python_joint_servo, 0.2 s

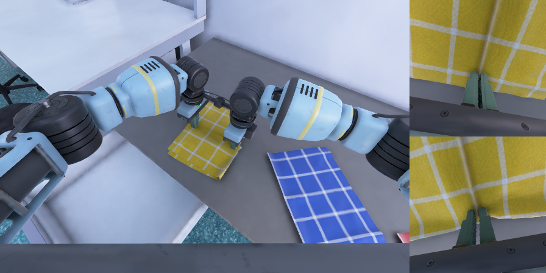R joints 98 25 -82 89 71 -88 6, 525 -100 764, 0 1 -100, 85 -53 0, 7. L joints 103 4 -85 53 75 -83 -74, 613 36 764, 1 1 -100, -84 55 0, 2. Torso joints 375. Base. Head 0 54. Camera 197 0 1267, 58 0 -81, 0 -100 0
right.servo_j([1.704, 0.431, -1.438, 1.557, 1.231, -1.529, 0.101])
right.gripper.move(0.007)
left.servo_j([1.805, 0.068, -1.490, 0.920, 1.303, -1.453, -1.295])
left.gripper.move(0.002)
torso.move(0.375)
base.move(0.000, 0.000, 0.000)
head.move(-0.001, 0.951)

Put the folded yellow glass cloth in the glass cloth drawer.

right.servo_j([1.702, 0.431, -1.438, 1.556, 1.230, -1.531, 0.100])
right.gripper.move(0.008)
left.servo_j([1.802, 0.067, -1.491, 0.917, 1.302, -1.451, -1.296])
